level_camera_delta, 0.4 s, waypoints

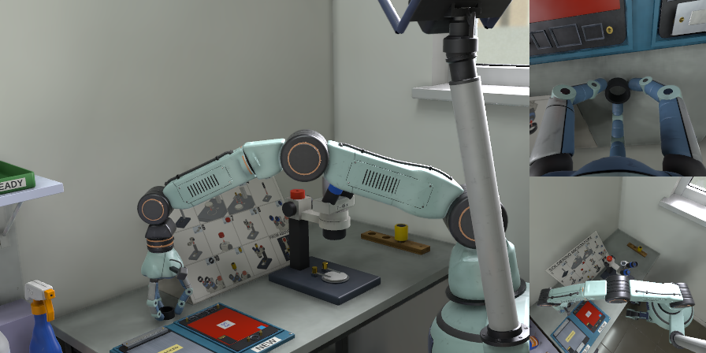R -254 656 1416, 1 100 -1, -99 1 -14, 36, tips 0 -26 146, 23 13 146, -21 12 147. Base. Camera 673, -1 24 97, 100 4 0

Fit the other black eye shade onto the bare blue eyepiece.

R500500500500500500482t500506498i492495497m510495496 B500500500
